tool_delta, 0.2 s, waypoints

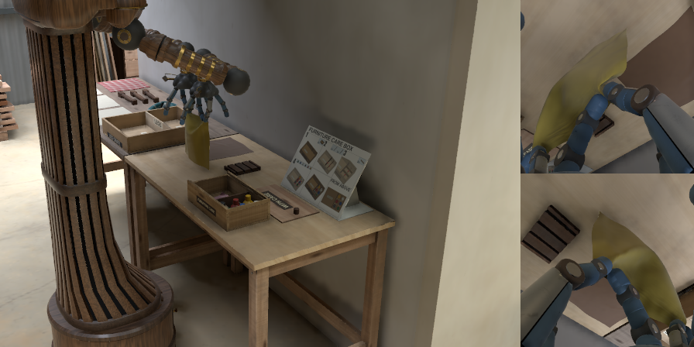R -248 927 2866, 0 100 -1, -54 0 84, 0, tips 0 -6 179, 116 0 177, 0 14 179, -116 0 177. L -341 927 3008, 0 100 0, -55 0 84, 0, tips 0 7 180, 116 0 177, 0 -13 179, -115 0 177. Base. Camera 2045, 0 39 92, 100 -1 0

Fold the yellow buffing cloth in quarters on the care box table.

R501500501t500507496i500500500m500490495r500500500 L501500501500500500499t500492496i500500500m500511495r500500500 B500500500
